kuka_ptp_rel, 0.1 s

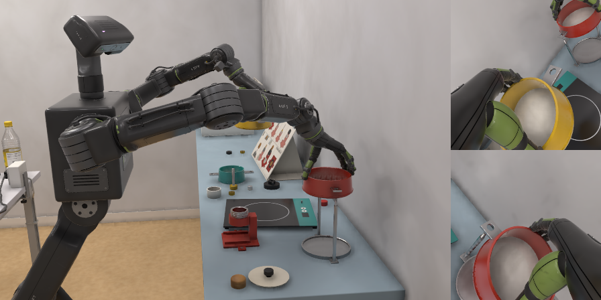R joints 107 6 -119 58 97 -45 37, 665 1 229, 1 -1 -100, 95 33 1, 96, tips 16 -25 117, 21 115 119, 4 116 121, -12 113 119, -28 106 101. L joints 111 68 -86 105 -89 76 -162, 489 301 356, 0 2 -100, -94 35 0, 96, tips 16 18 120, 21 -111 121, 5 -112 122, -12 -109 121, -28 -105 101. Torso joints 458. Base. Camera 289 -1299 664, 6 96 -26, 100 -7 -3

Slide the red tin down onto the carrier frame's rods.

R: PTP_REL {A1 -1.50, A2 0.30, A3 1.25, A4 -0.02, A5 -2.23, A6 -0.14, A7 0.60}
